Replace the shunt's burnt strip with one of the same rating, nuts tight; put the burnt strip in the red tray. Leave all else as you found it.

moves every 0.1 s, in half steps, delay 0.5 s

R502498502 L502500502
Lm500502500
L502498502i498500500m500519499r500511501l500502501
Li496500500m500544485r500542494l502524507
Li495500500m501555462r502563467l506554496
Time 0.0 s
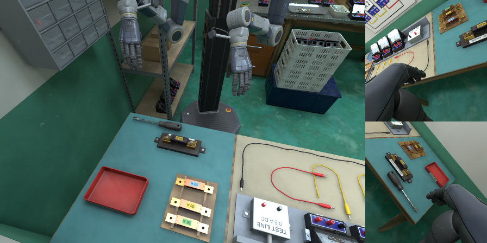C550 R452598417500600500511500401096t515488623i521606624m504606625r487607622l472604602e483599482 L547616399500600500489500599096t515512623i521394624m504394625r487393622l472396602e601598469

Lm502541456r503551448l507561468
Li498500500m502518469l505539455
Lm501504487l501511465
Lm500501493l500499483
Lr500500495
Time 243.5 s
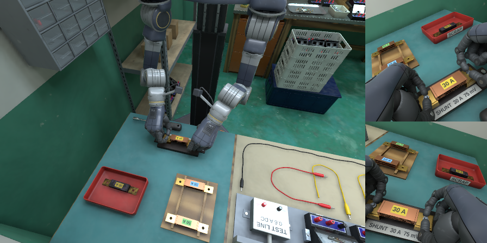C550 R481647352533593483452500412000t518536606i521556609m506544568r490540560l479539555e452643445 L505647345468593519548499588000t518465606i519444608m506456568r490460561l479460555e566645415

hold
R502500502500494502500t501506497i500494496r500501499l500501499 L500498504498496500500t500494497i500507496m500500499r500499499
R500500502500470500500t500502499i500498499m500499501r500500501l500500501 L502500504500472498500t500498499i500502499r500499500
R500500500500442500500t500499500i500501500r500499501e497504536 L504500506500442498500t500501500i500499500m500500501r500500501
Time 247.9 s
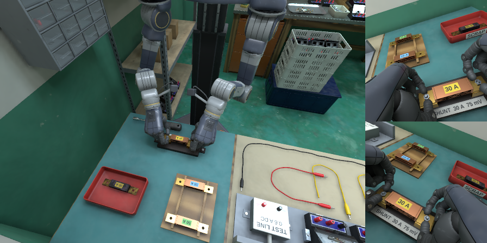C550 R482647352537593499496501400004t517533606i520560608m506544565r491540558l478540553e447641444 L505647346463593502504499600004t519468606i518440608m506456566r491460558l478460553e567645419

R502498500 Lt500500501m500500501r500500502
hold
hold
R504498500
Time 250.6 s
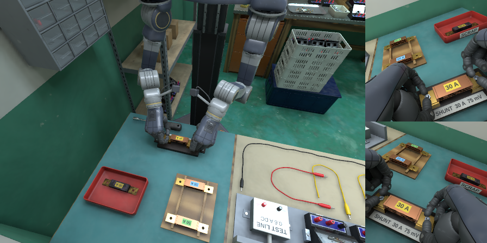C550 R482647352537593491476500403000t515536605i519557609m507544567r490541559l479540554e449642445 L506647345464593509525500597000t518464606i519443608m507456569r490459561l479460556e567645419

R498504506502568500500 L496500502500568500500t501489494i501512493l501499499
R498504508502572502500e503496472 L498500502500572498500t502489494i498512493m500500499
R496500508500556502500e493494468 L496500506500554500500t500487493i496512492r500500499l500500499
R494500508498528500500 L496500508500526500500t501487492i498514491m500500498l500500499
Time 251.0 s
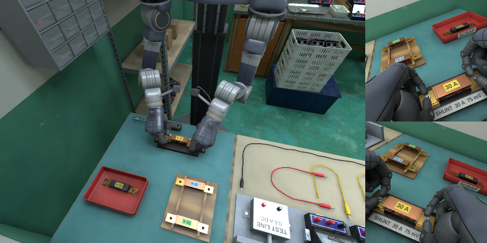C550 R482647352536593490473500404000t514536605i519557609m507544563r490542556l478541551e449643445 L505647345464593510528500596000t518464606i518443608m507456568r490459560l478460554e567645418

hold
Rt504514492i503484490 Lt503486491r499499499l500500499
Lm500500499
R492500508502502500500t504512493i502487491m500500501r499499501l500499501 L500500506500498498500t501493496i501507496r500500499
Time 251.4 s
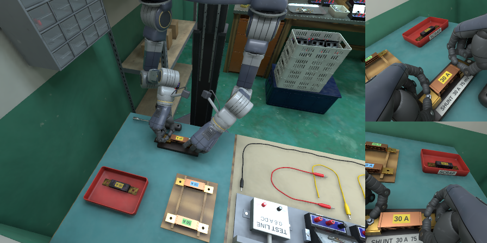C550 R483647351527593475432500426000t516538605i519555608m507545563r490543556l478542551e453643442 L505647345473593526569500572000t517464606i521444608m507456566r490458559l479459553e565643409

Rt504505497i501497496m500499505r500498504 Lt500501500i500501500m500500501r501501501l500500501
R492500508500496500500t503497500i499506499m500501508r500497508l501497505 L498500506500492498500t500502500i500498500m500500501
R492498506500486500500t503494501i498509500m500499509r500499506l501498508 L500500506500484498500t500504500i500497500
R490498504502464502500t503493502i497509501m500499507 L500500506500462498500t500504500i499496500
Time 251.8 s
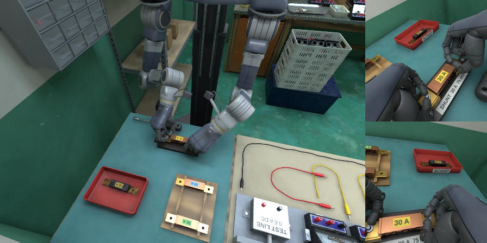C550 R483647351526592472428500431000t515538605i519554608m507545563r490543556l478542551e452643440 L505647345474593527573501568000t517464606i518444608m507456564r490458557l478459552e564642407

R492500502502434500500t503493502i498506500r500500502 L500500504500432500500t500502500
R496498500498416498500t500498501i499502500r500500502e473496517 L502500504500416500500i499497500m500501503r500500502l501501502
R498498498498410500500i500499500r500500502 L502500504500410498500m500500506r500501504l501502503
R500500496500410500500t499501500r500500502 L502500504500410498500m500500506r499501504l501501504
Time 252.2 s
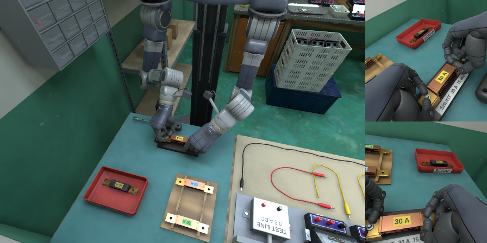C550 R483647351527593474430500428000t515538604i520556607m507545569r490540561l478540554e452643441 L505647345473593526570500571001t517465606i518443608m507456565r491458558l478459553e564643407

R500500496500410500500 L502500502500410500500m500500505r499501504l500501503
R500498496498434498500t500501500 L502498500498434502500m500500502
R500496498498472498500 L500498500498470500500m500500501r500500502l500500501
R502498502 L502498502m500500501l500500501
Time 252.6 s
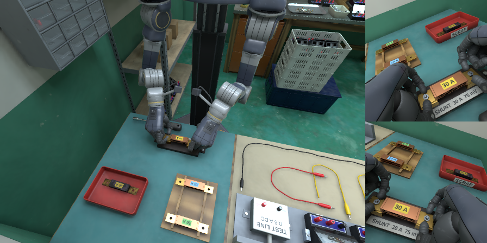C550 R482647352536593491475501403007t518531607i518563608m507543574r490541564l478539559e450643445 L505647346464593510526499597005t517468606i518439608m507456566r491459559l478459554e566645417

R502498504500500500500 Lt501500500r500500501
hold
Lm500500501r500500501l501500501
R502500500
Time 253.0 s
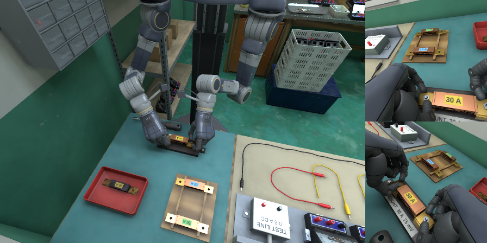C550 R482647352536593511529500404006t518532607i518562608m507543574r490541566l478539559e436636437 L505647345464593489472500596006t517468606i518438608m507456572r490460564l478461558e565645419

Rt500504500i501495500 Lt500495500i501506499m499500501r500500501
R502500502500502500500 L500500502500502500500
R500502502500504500500i501495500 L500500502500504502500m500500501
Rt500498500i500495500 L502500502t500503500i500505500
R502500502i500495500 L502500502500500500500t500500499i500503499
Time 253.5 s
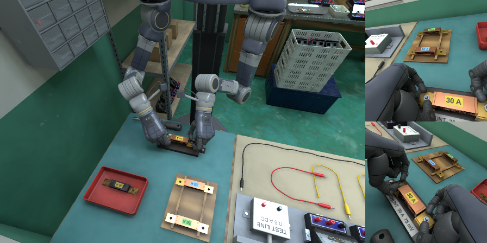C550 R482647352536593511530500404005t518532607i518562608m507543574r490541566l478539559e435636437 L505647345465593489471500596006t517468606i518438608m507456573r490460565l478461559e565645418

Rt500502498i500496498 Lt501493495i502508495m500500497r500500498l500500498
Rt500504498i501496497m500500498r500500498l501500498 Lt501493496r500500497l500500497
Rt500507497i501494496m500500497r500500497 Lt501492496i501508495m500500497
R502500504500506500500m500500497l500500497 L500500502500508500500t501491496i501509495m500500497r500500497l501500497
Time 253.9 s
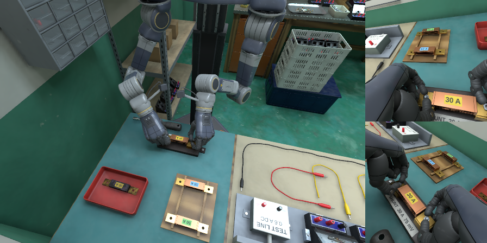C550 R482647352536593511528500404000t518535607i519557608m507543574r490541566l478539559e436636437 L505647345464593490472500596000t517464606i519443608m506457574r490460566l479461559e565645418

R500502504500532502500i502492496m500500497r500500497 L500500502500532500500i502510495m500500497r500500497
R500502504500558502500t501507497m500500497l500501498 L500502500500556500500t501490495m500500497l500499498
R500502506500570500500i502491495r500501498 L500502500500570500500
R502502504500566498500t502508497i501490494m500501498r500501498l500501498e551520528 L498502500500566500500t500489494i501512493m500499498r500499498l500499499
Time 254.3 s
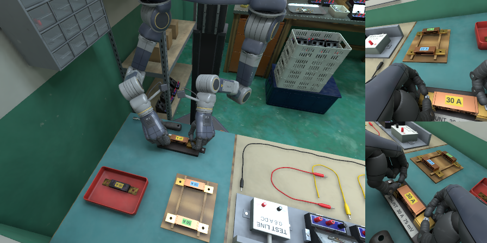C550 R482647352536593511528500404000t518535606i519556608m507543574r490541566l479539559e436636437 L505647345464593490472500596000t518465606i519444608m506457572r490460564l479461558e565645418

R500502504500540500500 L496500502498540502500
Rt503509496i501489493m500500498r500500498 Lt500488493i501513492m500499498r500499498l500499498
L498500504500502500500
Rt501509495i502488493r500501499l501500499 Lt501487492i501514491m500500498r500499498
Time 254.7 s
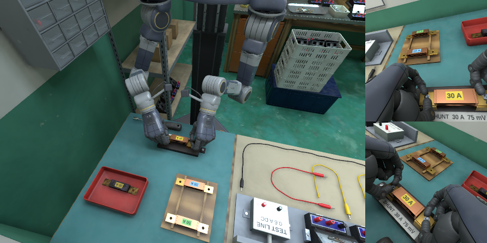C550 R482647352537593502505500400000t516535606i520556609m507543570r490541562l478540556e442639441 L505647345463593499494499600000t519465606i520443608m506456568r490460561l479460555e567645420

hold
Rt501507496i502491495l500500499 Lt501490495i502511494
Rt500502499i500497499r500499500l499500500 Lt500497499i500503499m500500501r500500501
Rt500499500i500501500 Lt499501500i499499500
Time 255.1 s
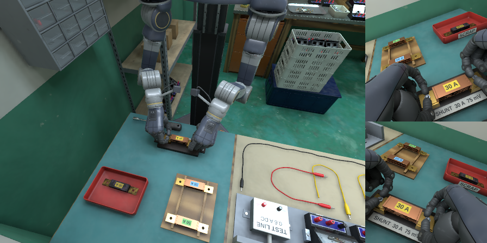C550 R482647351536593490474500403000t518536606i519556608m507544567r490541560l478541554e449642445 L505647345463593510525500597000t518465606i520443608m507455566r490459559l478459553e567645419

Rt499497501i498503500l500500501 Lt500503501i500498500
Rt500495501i499504500 L500502504t500504500i499496500
Rt500494501i499506500m500500501r500500501 Lt500506501i499494500r500501500l500500501
Rt499488500i498514499m500500504r500500502l501499502 Lt499511500i498487499m500501504r500502503l501502503
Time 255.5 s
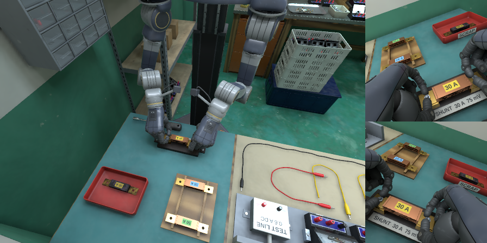C550 R482647352536593490475500403000t518537606i520555608m507544566r490542559l479541553e448642445 L505647345464593510526500597000t518465606i519444608m507455564r490458557l478459552e567645418

R500500500t498490499i497514499m500500506r500498503l501499504 Lt499512500i498487499m500500506r500501505
Rt498489501i497512499r500498503 Li499493500m500500506l500501502
Rt499498500i499502500m499500504r500499503l500500503 Lt500501500i500499500m500500505r500500502l500500502
Rt500501501i500497501 Lt500497500i500502500r500500502l500500502
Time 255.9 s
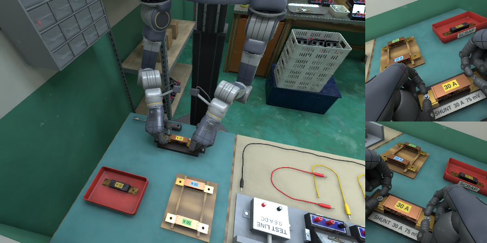C550 R482647352536593490475500403002t518534606i519558608m507544566r490541559l478540554e449642445 L505647346464593510526500597003t517467606i518441608m507455565r490458558l478459552e567645419

Rr500500502 Li500502500r500500502
Rt500502500r500500502l500500501 Lt500498500l500500502
Lr500500502
Rr500501501 Ll500500502
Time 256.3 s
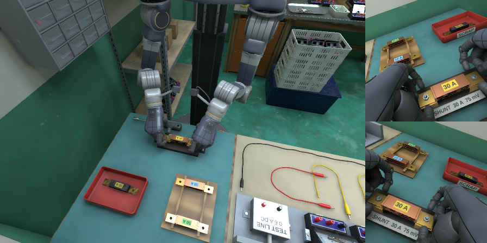C550 R482648352536593491474500403021t517523606i517573607m507543572r490539562l479539557e448642445 L505648346464593510525499597022t516479606i517428607m507456571r490460563l479461555e567645419

hold
R500494502 L502492502
R500470502 L502470500
R496446502500500502500 L506446498498500498500
R476434505502500508500 L524434489498500492500
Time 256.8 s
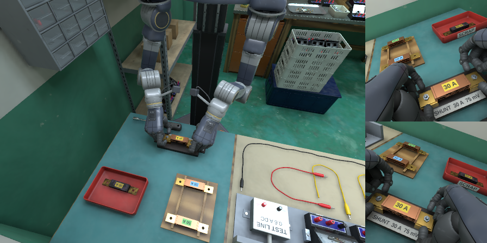C550 R482648352536593491474500403018t517524607i517570608m506543574r490539565l478539559e448642445 L505647346464593510525500597017t517476606i517430607m507456574r490460566l478461558e567645419

R452432508504500512500 L545432482497500486500
R436440512505500518500 L561440476495502482500
R429452513507500520500e443460470 L569452473495502480500
R436462512505500518500e451464480 L563462476495500482500
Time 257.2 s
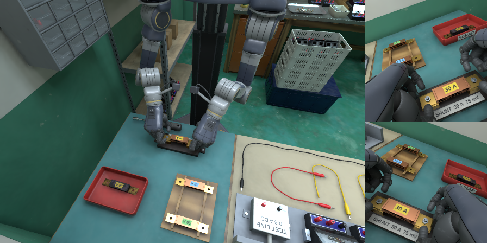C550 R481643352536593490474500403018t517524606i517570608m506543574r490540566l478539559e447641443 L505643345464593510525500597017t517476606i517431607m507456574r490460566l478461559e566645417

R450472510503500514500 L549472482497500486500
R474486507504500508500 L526486491498500492500
hold
hold
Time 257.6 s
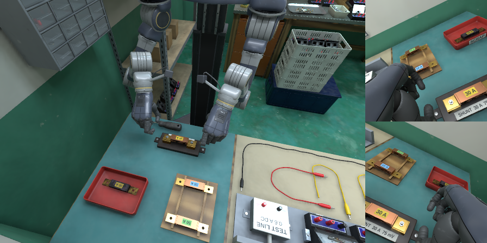C550 R469630353525597493474500403018t517524606i517570608m506543574r490540566l478539559e436635433 L516630341475596507526500597017t517476606i517431607m507456574r490460566l478461559e561642405

R502498502
hold
hold
L502498502
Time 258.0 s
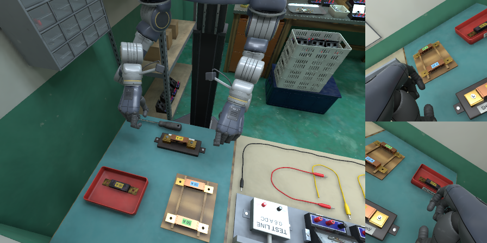C550 R460625355517598496474500403018t517524606i517570608m506543574r490540566l478539559e428629430 L525625337483598505526500597017t517476606i517431607m507456574r490460566l478461559e561639397

hold
hold
hold
hold
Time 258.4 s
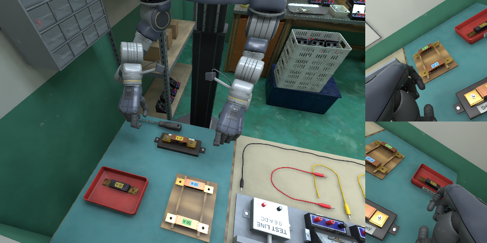C550 R460625355517599496474500403018t517524606i517570608m506543574r490540566l478539559e428629430 L525625337483598505526500597017t517476606i517431607m507456574r490460566l478461559e561639397

hold
hold
hold
hold
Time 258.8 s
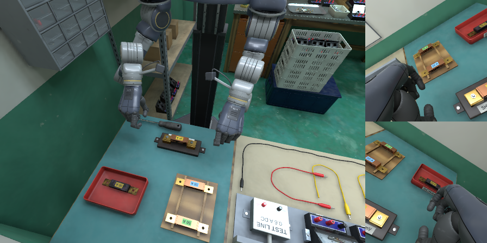C550 R460625355517599496474500403018t517524606i517570608m506543574r490540566l478539559e428629430 L525625337483598505526500597017t517476606i517431607m507456574r490460566l478461559e561639397

done
